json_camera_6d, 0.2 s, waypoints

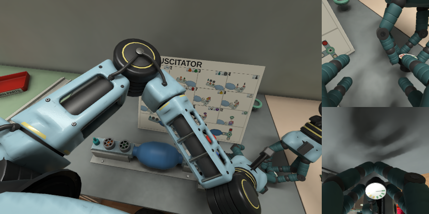R 332 185 461, -48 79 39, 65 61 -45, 0, tips 19 -8 130, 19 5 131, -19 23 131, -19 -22 131. L 260 163 451, 61 0 80, 64 59 -49, 70, tips 19 43 131, 19 -43 131, -19 -43 131, -19 43 131. Base. Camera 529, 0 -64 -77
{"right": {"position": [0.332, 0.185, 0.461], "rotation": [0.592, -0.040, 0.805, 0.650, 0.614, -0.448], "gripper": 0.000, "thumb": [0.019, -0.008, 0.130], "index": [0.019, 0.005, 0.131], "middle": [-0.019, 0.023, 0.131], "ring": [-0.019, -0.022, 0.131]}, "left": {"position": [0.260, 0.163, 0.451], "rotation": [0.474, -0.805, -0.357, 0.639, 0.593, -0.491], "gripper": 0.070, "thumb": [0.019, 0.043, 0.131], "index": [0.019, -0.043, 0.131], "middle": [-0.019, -0.043, 0.131], "ring": [-0.019, 0.043, 0.131]}, "base": [0.000, 0.000, 0.000]}

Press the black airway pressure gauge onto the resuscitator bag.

{"right": {"position": [0.332, 0.185, 0.461], "rotation": [0.592, -0.040, 0.805, 0.650, 0.614, -0.448], "gripper": 0.000, "thumb": [0.019, -0.006, 0.130], "index": [0.019, 0.001, 0.129], "middle": [-0.019, 0.018, 0.130], "ring": [-0.019, -0.016, 0.129]}, "left": {"position": [0.257, 0.163, 0.449], "rotation": [0.474, -0.805, -0.356, 0.639, 0.593, -0.490], "gripper": 0.071, "thumb": [0.019, 0.044, 0.131], "index": [0.019, -0.043, 0.131], "middle": [-0.019, -0.043, 0.131], "ring": [-0.019, 0.043, 0.131]}, "base": [0.000, 0.000, 0.000]}
